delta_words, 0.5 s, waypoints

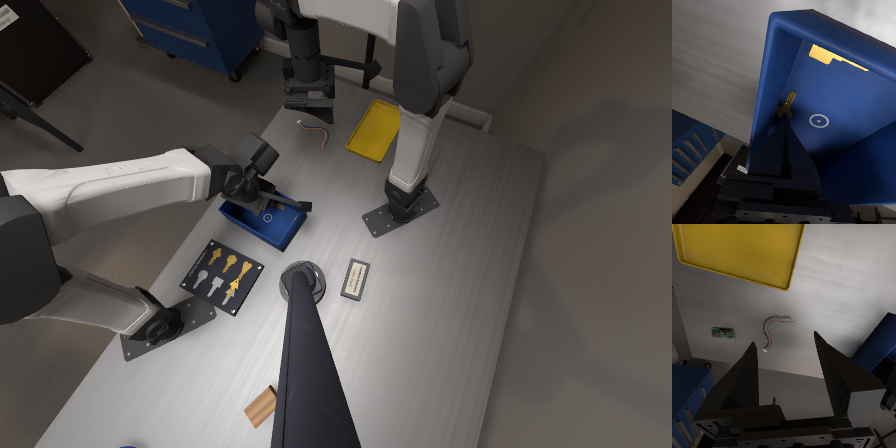R -11 479 482, 2 100 1, -4 2 -100, 75. L -164 600 293, -12 93 36, -40 29 -87, 0. Camera 619, 0 93 36, 100 0 0

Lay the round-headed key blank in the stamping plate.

L left 17 up 1 near 22 tipnear 7 cw 17 tipleft 5
